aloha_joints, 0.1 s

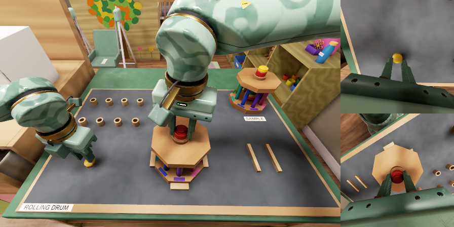R joints 129 18 -101 112 -97 95 -104, 406 -26 161, 0 0 -100, 26 97 0, 30. L joints 118 60 -113 132 -119 93 31, 398 242 52, 1 0 -100, -22 -98 0, 24. Torso joints 228. Base. Head 0 46. Camera 195 0 442, 69 0 -73, 0 -100 0
[2.058, 1.051, -1.966, 2.311, -2.080, 1.620, 0.537, 0.21, 2.243, 0.316, -1.756, 1.962, -1.687, 1.652, -1.810, 0.28, 0.228, 0.000, 0.000, 0.000, 0.000, 0.811]

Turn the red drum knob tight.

[2.058, 1.051, -1.966, 2.311, -2.080, 1.620, 0.536, 0.21, 2.227, 0.317, -1.742, 1.959, -1.705, 1.669, -1.343, 0.00, 0.228, 0.000, 0.000, 0.000, 0.000, 0.811]
